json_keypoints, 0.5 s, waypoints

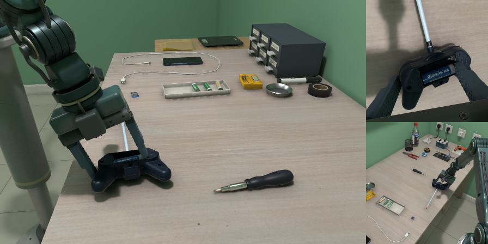R 379 -408 790, 31 -3 -95, 94 16 30, 82. Camera 457 -807 1096, 8 86 -51, 100 -9 -1
{"arm": {"points": [342.2, -404.4, 904.0, 330.7, -415.8, 774.6, 426.9, -399.3, 805.0]}}

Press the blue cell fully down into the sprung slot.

{"arm": {"points": [342.6, -404.3, 903.9, 324.1, -417.0, 772.5, 433.5, -398.2, 806.6]}}
